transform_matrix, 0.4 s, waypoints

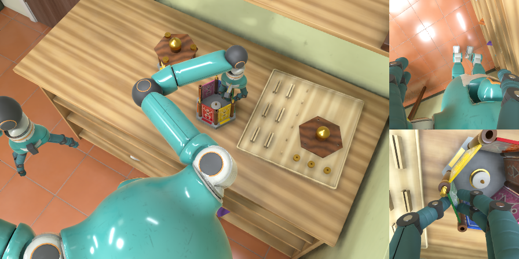R 354 -475 113, 0 -1 -100, 73 68 -1, 8, tips 0 -13 146, 12 12 146, -12 12 146. L 300 146 376, 0 0 -100, 0 -100 0, 126, tips 0 75 145, 12 -74 147, -12 -74 147. Base. Camera -225 -51 1257, 41 -19 -89, -47 -88 -3
right matrix: -0.683 0.730 -0.005 0.354 0.730 0.683 -0.005 -0.475 -0.001 -0.007 -1.000 0.113; gripper: 0.008; thumb: 0.000 -0.013 0.146; index: 0.012 0.012 0.146; middle: -0.012 0.012 0.146
left matrix: 1.000 0.000 0.002 0.300 0.000 -1.000 0.001 0.146 0.002 -0.001 -1.000 0.376; gripper: 0.126; thumb: 0.000 0.075 0.145; index: 0.012 -0.074 0.147; middle: -0.012 -0.074 0.147
base: 0.000 0.000 0.000

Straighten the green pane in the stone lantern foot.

right matrix: -0.582 0.813 -0.005 0.355 0.813 0.582 -0.005 -0.473 -0.001 -0.007 -1.000 0.113; thumb: 0.000 -0.012 0.145; middle: -0.012 0.011 0.146
left matrix: 1.000 0.000 0.000 0.300 0.000 -1.000 -0.001 0.147 0.000 0.001 -1.000 0.376
